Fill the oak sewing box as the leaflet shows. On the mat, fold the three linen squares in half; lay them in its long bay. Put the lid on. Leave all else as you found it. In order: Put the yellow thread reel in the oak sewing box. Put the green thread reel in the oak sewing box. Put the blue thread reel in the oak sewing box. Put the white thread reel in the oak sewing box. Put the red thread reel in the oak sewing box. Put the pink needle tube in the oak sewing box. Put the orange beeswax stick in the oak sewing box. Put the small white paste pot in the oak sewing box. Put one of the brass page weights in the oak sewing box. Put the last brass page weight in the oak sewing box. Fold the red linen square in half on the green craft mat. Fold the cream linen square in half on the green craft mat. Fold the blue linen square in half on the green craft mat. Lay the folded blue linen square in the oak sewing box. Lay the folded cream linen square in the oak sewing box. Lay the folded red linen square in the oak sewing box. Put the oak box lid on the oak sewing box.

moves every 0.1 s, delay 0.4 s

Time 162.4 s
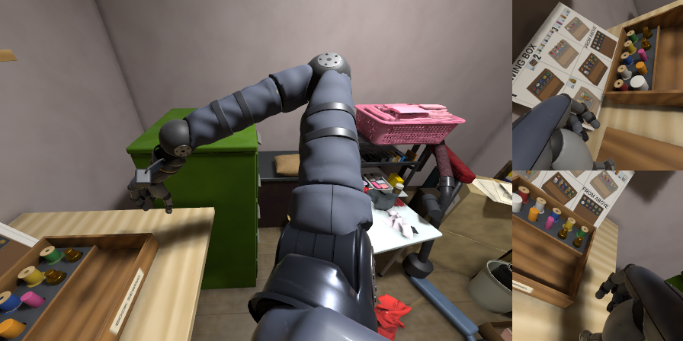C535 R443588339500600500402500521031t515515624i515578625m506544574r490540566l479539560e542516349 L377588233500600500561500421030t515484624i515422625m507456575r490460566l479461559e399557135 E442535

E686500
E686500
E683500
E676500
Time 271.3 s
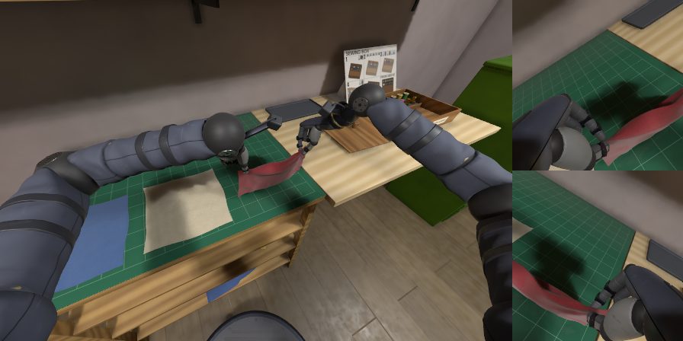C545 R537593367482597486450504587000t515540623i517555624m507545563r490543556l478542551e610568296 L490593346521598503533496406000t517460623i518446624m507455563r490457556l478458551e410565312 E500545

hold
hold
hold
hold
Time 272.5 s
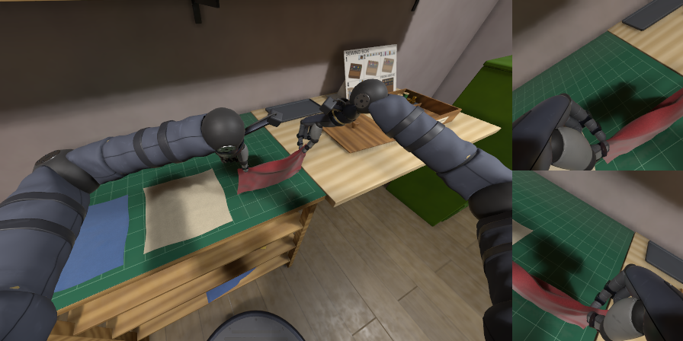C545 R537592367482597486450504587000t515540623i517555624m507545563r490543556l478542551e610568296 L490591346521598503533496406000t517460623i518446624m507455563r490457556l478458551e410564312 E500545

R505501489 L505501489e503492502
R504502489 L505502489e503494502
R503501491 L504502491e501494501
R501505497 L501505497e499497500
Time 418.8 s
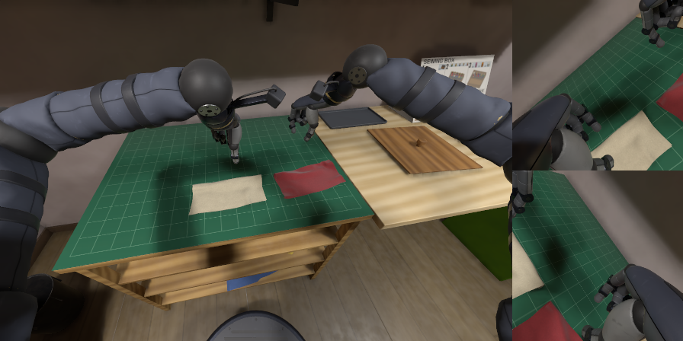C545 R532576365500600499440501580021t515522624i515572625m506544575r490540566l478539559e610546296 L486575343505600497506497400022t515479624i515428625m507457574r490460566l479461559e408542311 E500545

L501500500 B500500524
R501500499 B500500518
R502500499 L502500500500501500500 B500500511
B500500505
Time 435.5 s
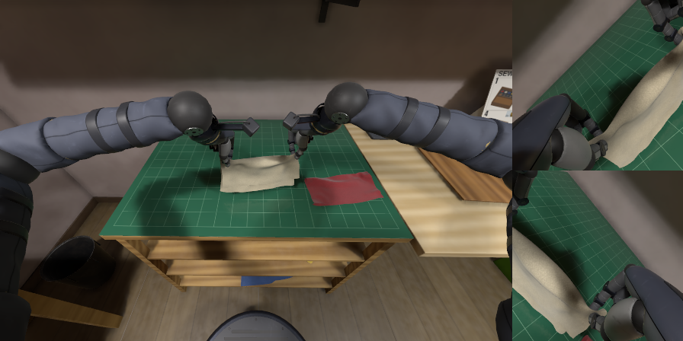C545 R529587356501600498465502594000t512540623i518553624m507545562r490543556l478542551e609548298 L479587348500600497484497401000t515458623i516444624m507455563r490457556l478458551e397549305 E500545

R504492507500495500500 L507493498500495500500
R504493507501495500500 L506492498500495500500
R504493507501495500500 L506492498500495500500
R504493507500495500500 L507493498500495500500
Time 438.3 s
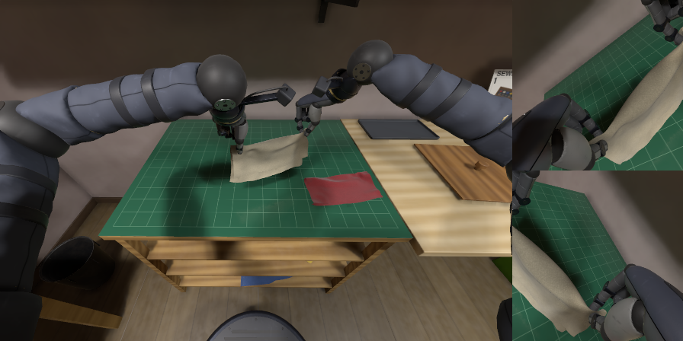C545 R534575365501600498443502582000t512540623i518553624m507545562r490543556l478542551e609546298 L488575346500600497508497400000t515458623i516444624m507455563r490457556l478458551e411540312 E500545

R501500499 B500500455
R501500499 B500500449
B500500444
R501500500500501500500 L501500499 B500500440
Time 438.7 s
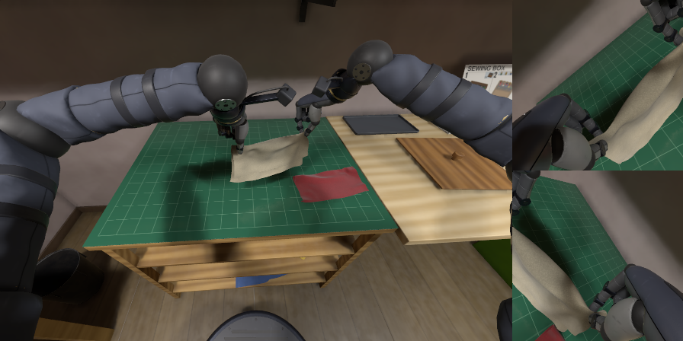C545 R534575365501600498443502582000t512540623i518553624m507545562r490543556l478542551e609546298 L489575346500600497508497400000t515458623i516444624m507455563r490457556l478458551e411540312 E500545

B500500435
B500500431
R501499499 B500500427
L501499500 B500500424
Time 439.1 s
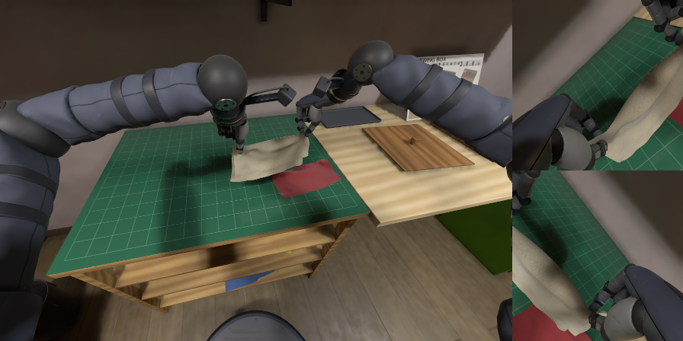C545 R535575365501600498443502582000t512540623i518553624m507545562r490543556l478542551e609546298 L489575346500600497508497400000t515458623i516444624m507455563r490457556l478458551e411540312 E500545

B500500421
B500500419
B500500416
B500500415
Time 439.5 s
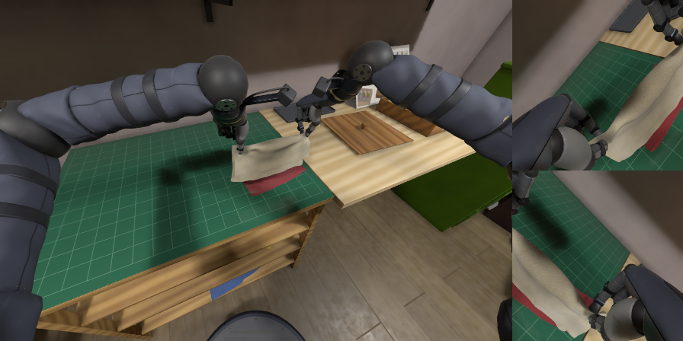C545 R535575365501600498444502583000t512540623i518553624m507545562r490543556l478542551e609546298 L489575346500600497508497400000t515458623i516444624m507455563r490457556l478458551e411540312 E500545

B500500414
B500500414
B500500413
B500500414
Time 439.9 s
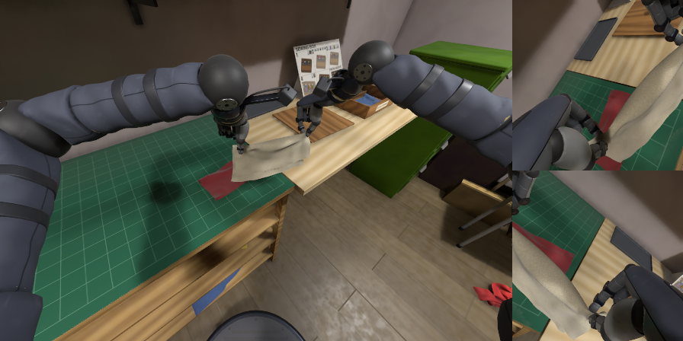C545 R535575365501600498444502583000t512540623i518552624m507545562r490543556l478542551e612546294 L489575346500600497508497400000t515458623i516444624m507455563r490457556l478458551e415540315 E500545

B500500415
B500500417
B500500419
B500500421
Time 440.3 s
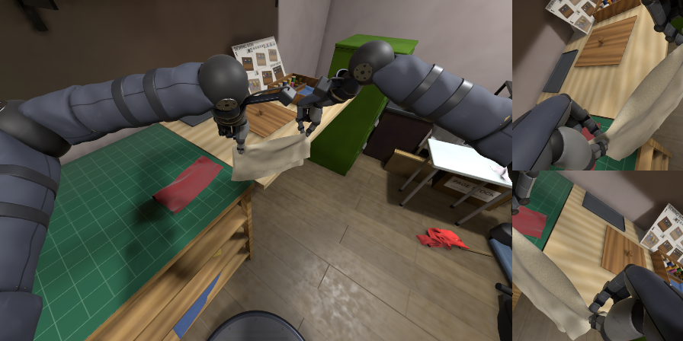C545 R535575365501600498444502583000t512540623i518552624m507545562r490543556l478542551e612546294 L489575346500600497508497400000t516458623i516444624m507455563r490457556l478458551e414540315 E500545

B500500424
B500500428
B500500432
B500500436
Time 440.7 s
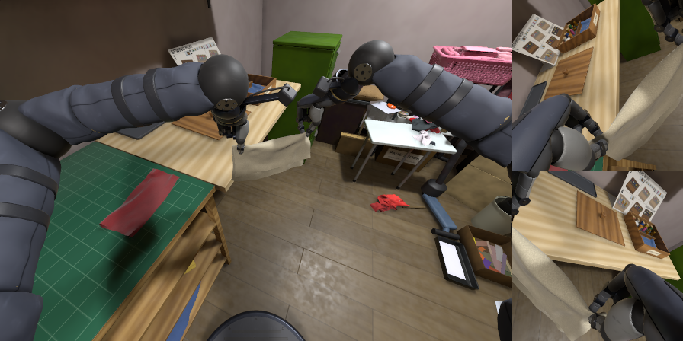C545 R535575365501600498444502583000t512540623i518552624m507545562r490543556l478542551e609546298 L489575346500600497508497400000t516458623i516444624m507455563r490457556l478458551e411540312 E500545

L499500499 B500500441
R499500500 B500500446
B500500451
B500500457
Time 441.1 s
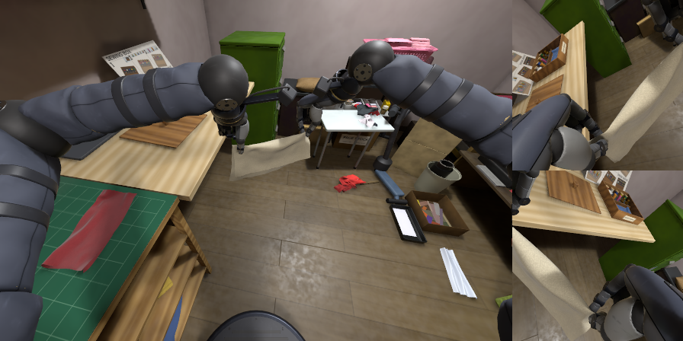C545 R535575365501600498444502583000t512540623i518552624m507545562r490543556l478542551e609546298 L489575346500600497508497400000t516458623i516444624m507455563r490457556l478458551e411540312 E500545

L499500500 B500500463
B500500468
R499499500 B500500474
B500500481
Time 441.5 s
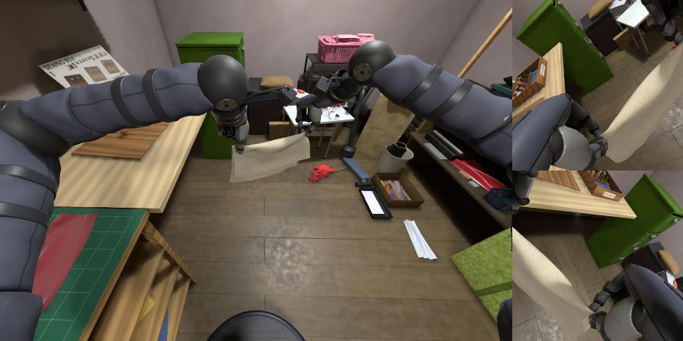C545 R535575365501600498444502583000t512540623i518552624m507545562r490543556l478542551e609546298 L489575346500600497508497400000t516458623i516444624m507455563r490457556l478458551e411540312 E500545

B500500488
R498500500 L498500500 B500500494
B502500498
B506500500
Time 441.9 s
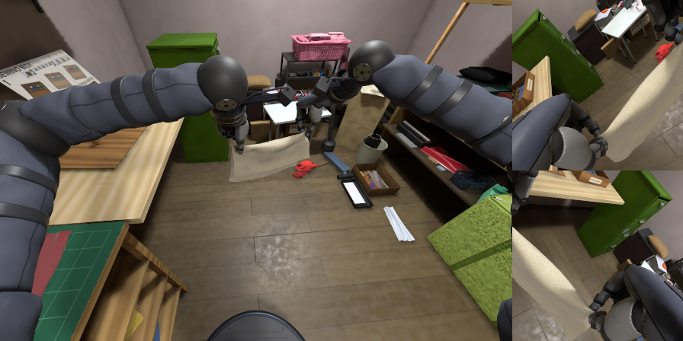C545 R535575365501600498444502583000t512540623i518552624m507545562r490543556l478542551e609546298 L489575346500600497508497400000t516458623i516444624m507455563r490457556l478458551e411540312 E500545

B512500501
B519500501
B525500500
B530500500
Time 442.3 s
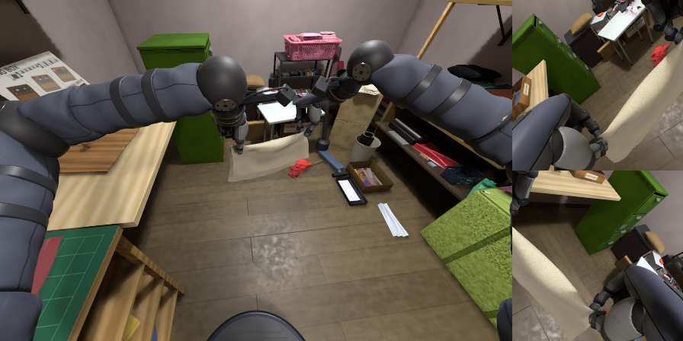C545 R534575365501600498444502583000t512540623i518552624m507545562r490543556l478542551e609546298 L488575346500600497508497400000t516458623i516444624m507455563r490457556l478458551e411541312 E500545

B535500500
B540500500
B546500500
B551500500
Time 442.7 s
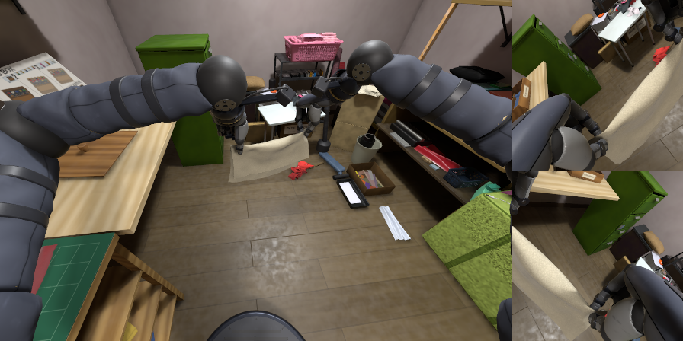C545 R534575365501600498444502583000t512540623i518552624m507545562r490543556l478542551e609546299 L488575346500600497508497400000t516458623i516444624m507455563r490457556l478458551e411541312 E500545

B555500500
B558500500
B562500500
B565500500
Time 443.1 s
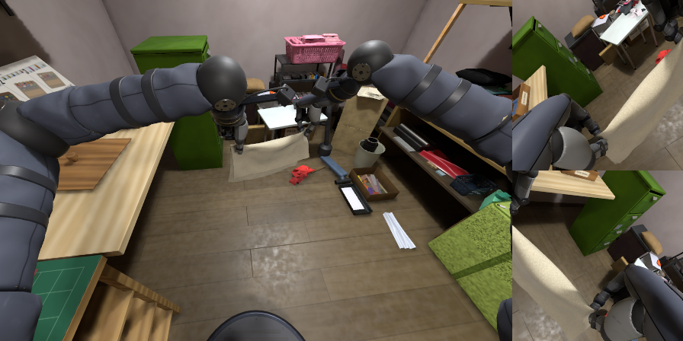C545 R534575365501600498444502583000t512540623i518552624m507545562r490543556l478542551e609546299 L488575346500600497508497400000t516458623i516444624m507455563r490457556l478458551e411541312 E500545

B568500500
B570500500
B572500500
B574500500
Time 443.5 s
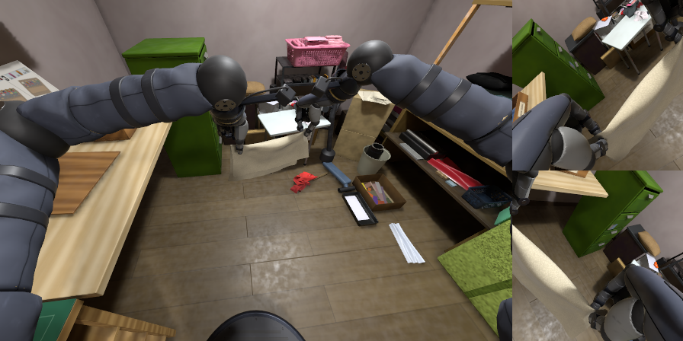C545 R534575365501600498444502583000t512540623i518552624m507545562r490543556l478542551e609546302 L488575346500600497508497400000t516458623i516444624m507455563r490457556l478458551e411541316 E500545

B575500500
B575500500
B574500500
B574500500
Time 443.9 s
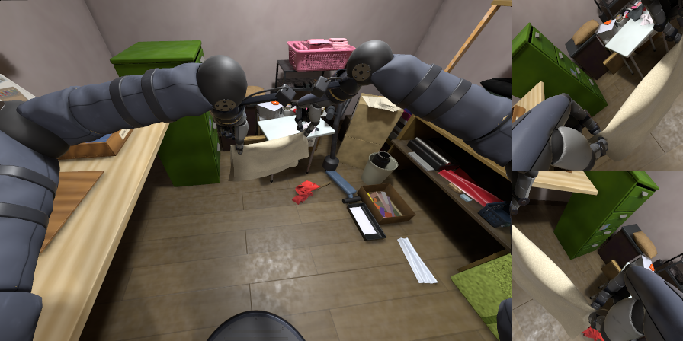C545 R534575365501600498444502583000t512540623i518552624m507545562r490543556l478542551e609546298 L488575346500600497508497400000t516458623i516444624m507455563r490457556l478458551e411540312 E500545

L500499499 B573500500
B571500500
B569500500
B567500500
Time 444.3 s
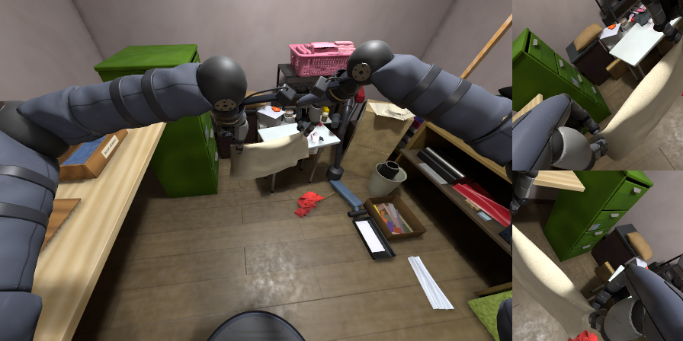C545 R534575365501600498444502583000t512540623i518552624m507545562r490543556l478542551e609546302 L488575346500600497508497400000t516458623i516444624m507455563r490457556l478458551e411540316 E500545

B564500500
B560500500
B557500500
B553500500
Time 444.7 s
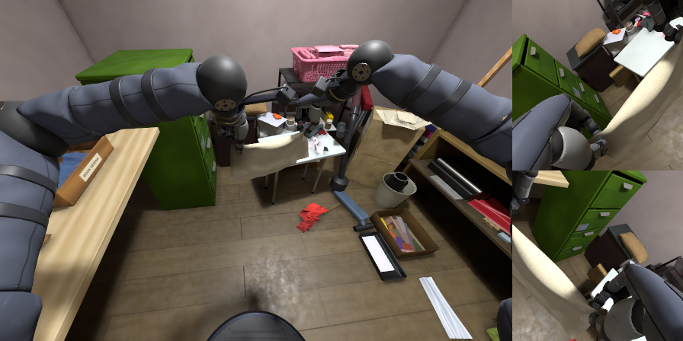C545 R534575365501600498444502583000t512540623i518552624m507545562r490543556l478542551e609546298 L488575346500600497508497400000t516458623i516444624m507455563r490457556l478458551e411540311 E500545

B548500500
B543500500
B538500500
B533500500
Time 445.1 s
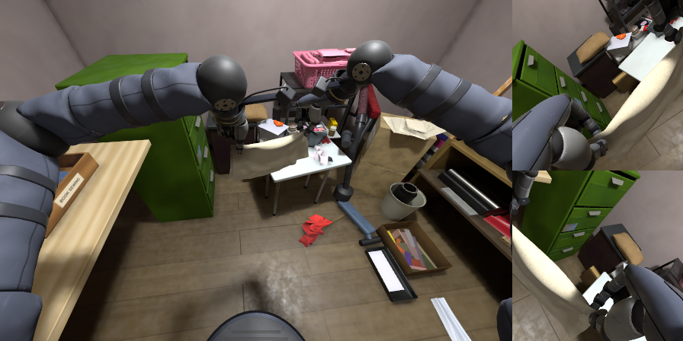C545 R534575365501600498444502583000t512540623i518552624m507545562r490543556l478542551e609546301 L488575346500600497508497400000t516458623i516444624m507455563r490457556l478458551e411540314 E500545

B527500500
B522500500
B516500500
B510500500
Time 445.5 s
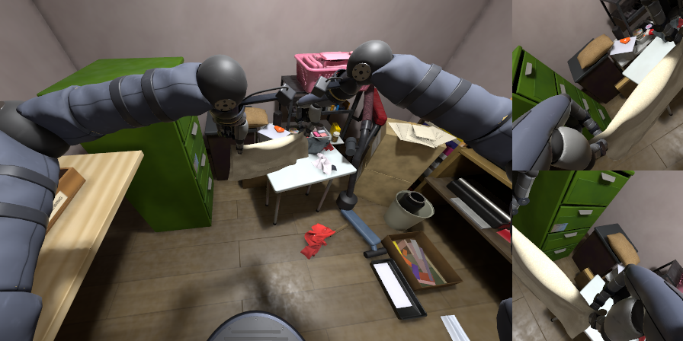C545 R534575365501600498444502583000t512540623i518552624m507545562r490543556l478542551e609546300 L488575346500600497508497400000t516458623i516444624m507455563r490457556l478458551e411540313 E500545

hold
B502500504
B503500511
B506500520
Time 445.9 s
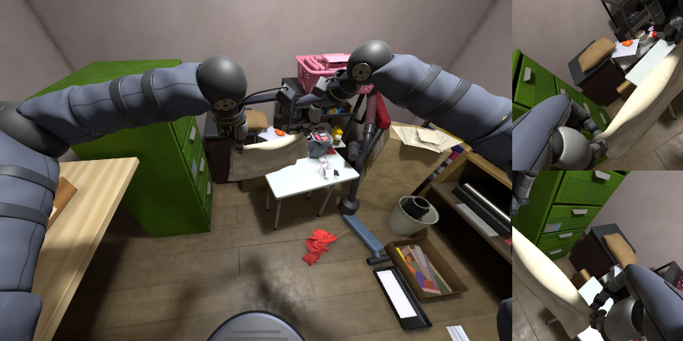C545 R534575365501600498444502583000t512540623i518552624m507545562r490543556l478542551e609546298 L488575346500600497508497400000t516458623i516444624m507455563r490457556l478458551e411540311 E500545

R498501502500499500500 B508500529
L498501501 B511501537
B513501544
B516501549
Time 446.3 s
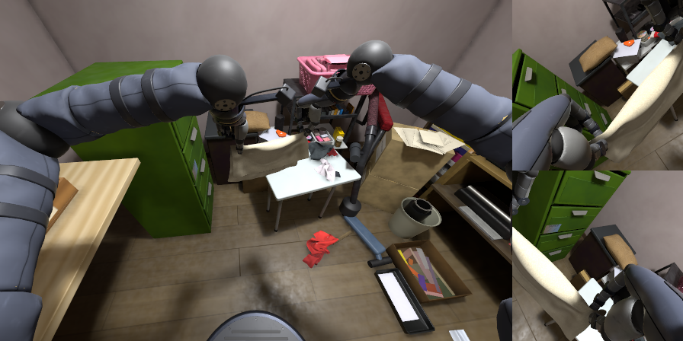C545 R534575365501600498444502583000t512540623i518552624m507545562r490543556l478542551e608546299 L488575346500600497508497400000t516458623i516444624m507455563r490457556l478458551e411540312 E500545

R499500500 B518501555
B520501562
B521502568
R498499500 L498500500 B522502572
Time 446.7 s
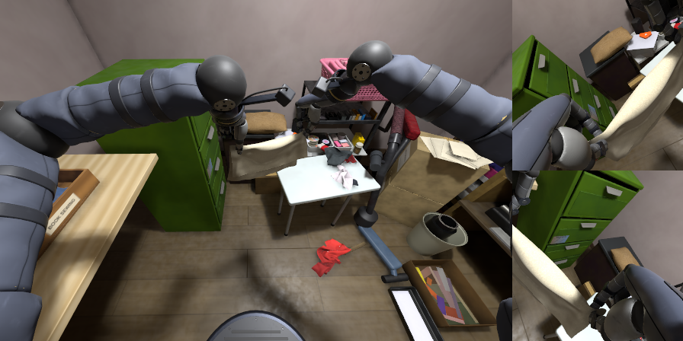C545 R534575365501600498443502582000t512540623i518552624m507545562r490543556l478542551e608546298 L488575346500600497508497400000t516458623i516444624m507455563r490457556l478458551e411540312 E500545

B524502575
B525502578
L500500500500499500500 B525502581
B526502582
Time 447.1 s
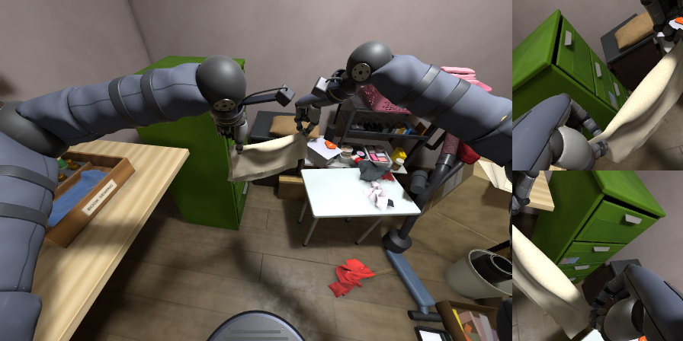C545 R534575365501600498443502582000t512540623i518552624m507545562r490543556l478542551e608546298 L488575346500600497508497400000t516458623i516444624m507455563r490457556l478458551e410541312 E500545

L499499499 B526502583
B526502584
B526502583
B526502581
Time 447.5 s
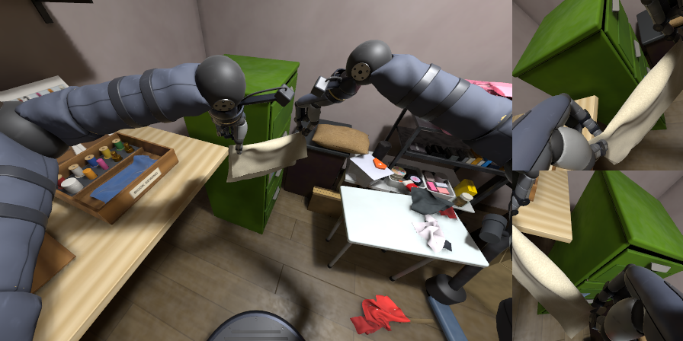C545 R534575365501600498443502582000t512541623i518552624m507545562r490543556l478542551e608546298 L488575346500600497508497400000t516458623i516444624m507455563r490457556l478458551e410541311 E500545

B524502578
B523502575
B522502570
B521502566
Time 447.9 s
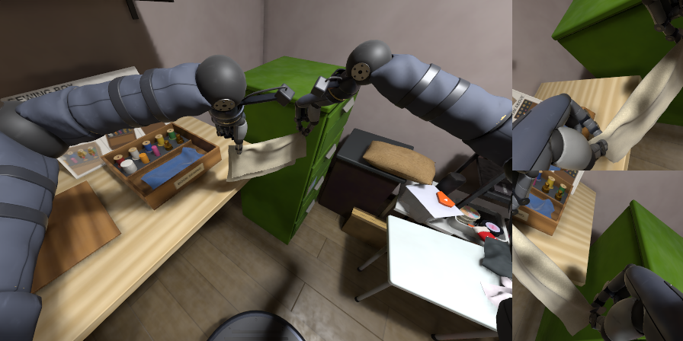C545 R534575365501600498443502582000t512541623i518552624m507545562r490543556l478542551e608546298 L488575346500600497509497400000t516458623i516444624m507455563r490457556l478458551e410540312 E500545

B519502560
B517502554
L501499499 B515501547
R501500499 B513501540
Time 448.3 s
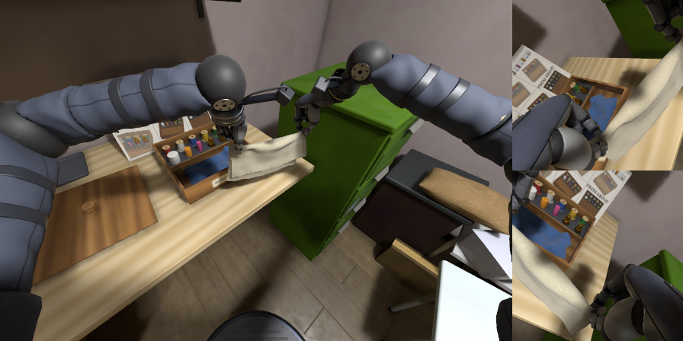C545 R534575365501600498443502582000t512541623i518552624m507545562r490543556l478542551e608546298 L488575346500600497508497400000t515458623i516444624m507455563r490457556l478458551e411540312 E500545

B510501534
R501500499 B508501527
L501500499 B505501518
R501499499 B503501510
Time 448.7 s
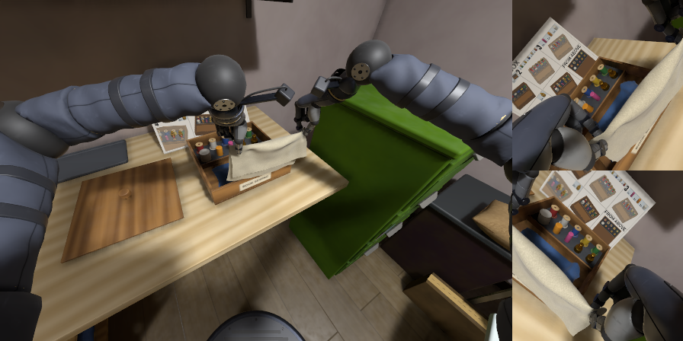C545 R534575365501600498443502582000t512541623i518552624m507545562r490543556l478542551e608546298 L488575346500600497508497400000t515458623i516444624m507455563r490457556l478458551e411540311 E500545

R503499499 L502500499500501500500
R502499499
hold
hold
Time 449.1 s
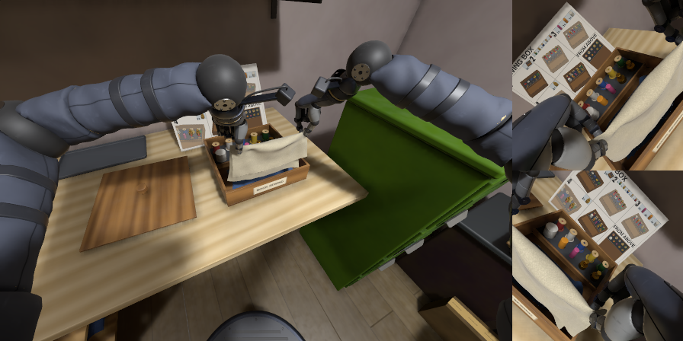C545 R534575365502600498443502582000t512541623i518552624m507545562r490543556l478542551e609546298 L488575346500600497508497400000t515458623i516444624m507455563r490457556l478458551e411540311 E500545

hold
hold
hold
B500500500
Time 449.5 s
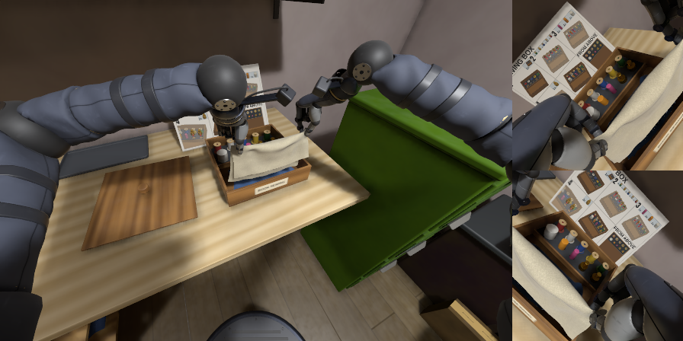C545 R534575365501600498443502582000t512541623i518552624m507545562r490543556l478542551e609546298 L488575346500600497508497400000t515458623i516444624m507455563r490457556l478458551e411541312 E500545

hold
hold
hold
hold
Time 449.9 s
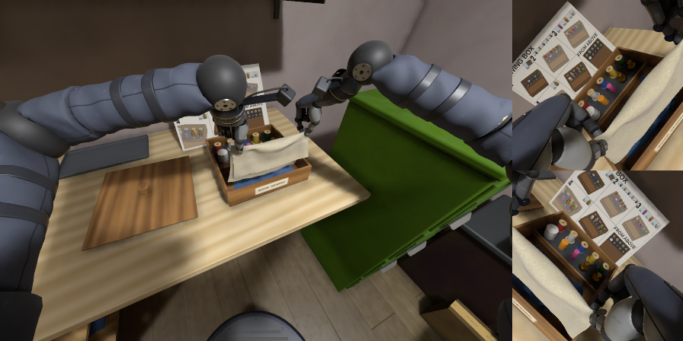C545 R534575365501600498443502582000t512541623i518552624m507545562r490543556l478542551e609546298 L488575346500600497508497400000t515458623i516444624m507455563r490457556l478458551e411541312 E500545

hold
hold
hold
hold
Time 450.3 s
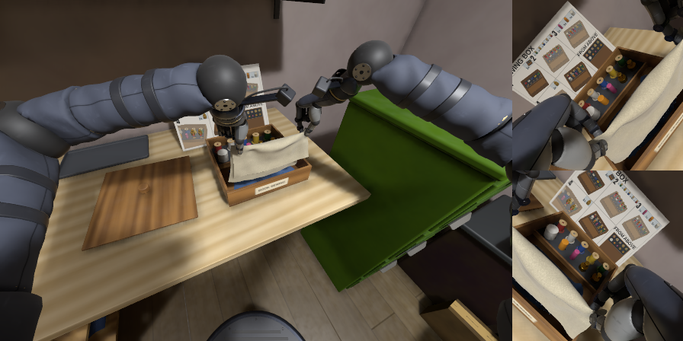C545 R534575365501600498443502582000t512541623i518552624m507545562r490543556l478542551e609546298 L488575346500600497508497400000t515458623i516444624m507455563r490457556l478458551e411541312 E500545

hold
R498507503 L498507503
R496514507 L497514506
R495517509500499500500 L496517508500499500500
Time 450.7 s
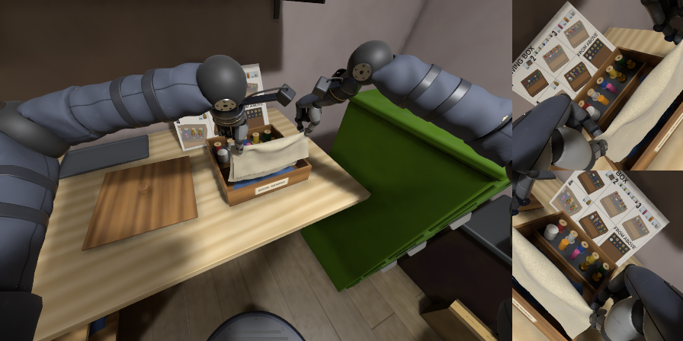C545 R534575365501600498443502582000t512541623i518552624m507545562r490543556l478542551e609546298 L488575346500600497508497400000t515458623i516444624m507455563r490457556l478458551e411541312 E500545

R496517508 L496516507
R498516504 L498517503
R500517499 L500517499
R501517497 L501516498
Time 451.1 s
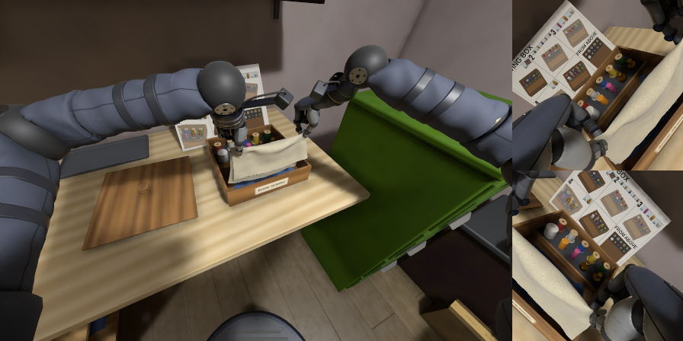C545 R534578367501600498443502582000t512541623i518552624m507545562r490543556l478542551e608548299 L488578347500600497508497400000t515458623i516444624m507455563r490457556l478458551e410542312 E500545

R501516498 L501516498
R500514501 L499514501
R498512504 L498513503
R496510506 L496510506
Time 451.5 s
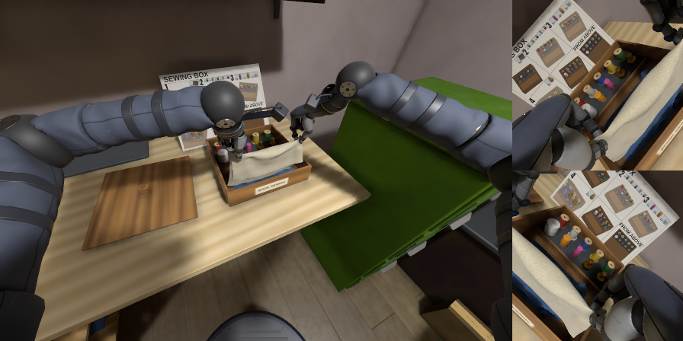C545 R533585369501600498442502582000t512541623i518552624m507545562r490543556l478542551e607551300 L487585349500600497508497400000t515458623i516444624m507455563r490457556l478458551e409547312 E500545

R496508508 L496508508
R497508509 L496508509
R496508509 L496508509
R496508509 L496507509
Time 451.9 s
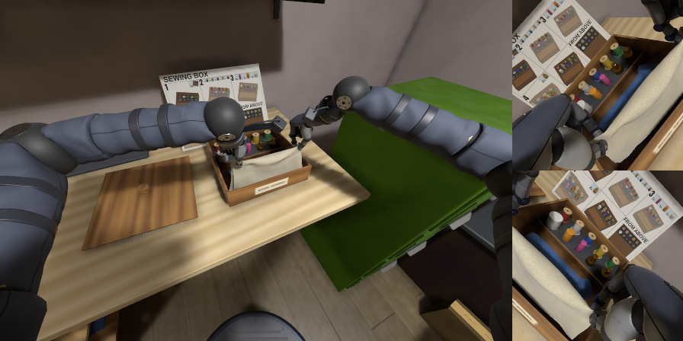C545 R533591369501600499442502582000t512541623i518552624m507545562r490543556l478542551e607554300 L487592349500600497508497400000t515458623i516444624m507455563r490457556l478458551e409550312 E500545

R496507509 L496507509e498500499
R496509509 L496509509
R496510509e493500505 L496510509
R496511510 L495511510
